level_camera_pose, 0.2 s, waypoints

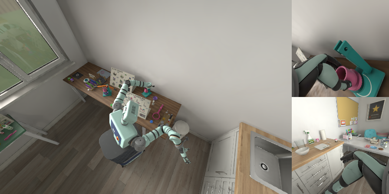R 369 988 116, 74 66 -12, -17 2 -99, 81, tips 13 -10 103, 18 89 104, 3 90 105. L 27 1233 1028, 0 100 0, 43 0 -90, 37, tips 15 -12 105, 18 -62 105, 3 -63 105. Base. Camera 1370, 1 82 58, 100 -2 0
R592747279574566488483502401081t500500500i500500500m500500500 L507808507500600500543500410037t500500500i500500500m500500500 B500500500

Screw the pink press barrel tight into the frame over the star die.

R592747279574566489483502401081 L507808507500600500505500400023t498492499i500505499m500502499 B500499500
